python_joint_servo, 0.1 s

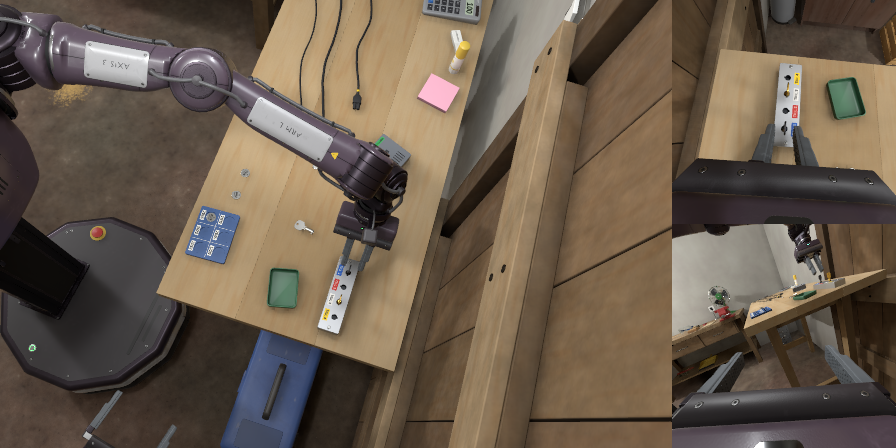R joints 32 66 -79 85 -3 62 -126, 419 -196 -8, 16 98 -10, 95 -18 -25, 110. L joints 91 18 -126 29 -54 59 -147, 682 209 72, 2 -50 -87, -100 -6 1, 24. Torso joints 705. Camera 673 -115 1129, -5 34 -94, 93 36 8
right.servo_j([0.556, 1.160, -1.371, 1.481, -0.059, 1.079, -2.202])
right.gripper.move(0.110)
left.servo_j([1.594, 0.307, -2.198, 0.506, -0.935, 1.022, -2.566])
left.gripper.move(0.024)
torso.move(0.705)

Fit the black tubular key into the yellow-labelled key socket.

left.servo_j([1.553, 0.289, -2.189, 0.487, -0.898, 1.005, -2.547])
